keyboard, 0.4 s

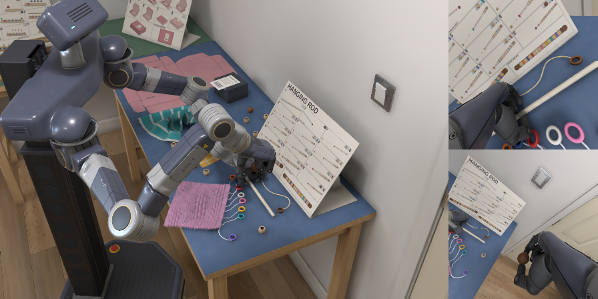R 65 830 924, -1 100 0, 92 0 40, 9, tips 18 29 106, 18 63 107, 6 44 68, -10 41 60, -21 40 55. L 72 1175 1245, 0 100 -1, -92 -1 -40, 12, tips 16 -28 106, 17 -67 107, 6 -43 74, -10 -40 66, -22 -39 60. Base. Camera 1953, -1 63 78, 100 2 0

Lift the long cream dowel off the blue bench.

R> x2 L> x4 thumb 0 -5 -1 index 1 5 0
